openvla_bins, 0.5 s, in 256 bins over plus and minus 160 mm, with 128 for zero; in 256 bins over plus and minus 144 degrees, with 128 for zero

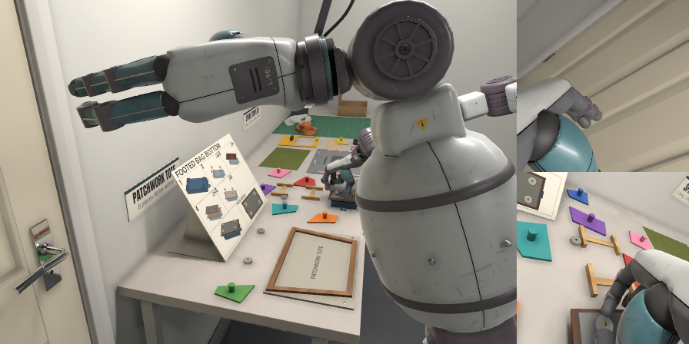R 295 80 1405, 1 93 36, -66 -26 70, 7, tips 24 38 133, 28 76 136, 9 56 79. L -119 -106 408, -73 -16 67, 65 -45 61, 119, tips 21 14 152, 30 -130 154, 6 -130 154. Base. Camera 636, -1 -93 -36

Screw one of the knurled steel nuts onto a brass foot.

128 128 128 128 134 131 0 128 128 128 128 128 128 128 128 128 128 128 128 128 128 128 255 128 128 128 128 128 128 128 128 128 128 128 128
